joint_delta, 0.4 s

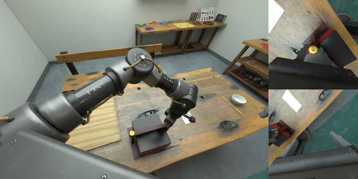R joints -25 132 19 114 -62 29 138, 433 -461 1209, 0 0 -100, 0 -100 0, 110. L joints 93 -21 -118 78 -62 8 -106, 432 -116 952, 0 0 -100, -90 44 0, 40. Torso joints 855. Base. Head 16 48. Camera 126 21 1549, 64 18 -74, 27 -96 0

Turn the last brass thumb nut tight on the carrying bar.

R500500500500500500501500 L526508520519488514507505 B500500500
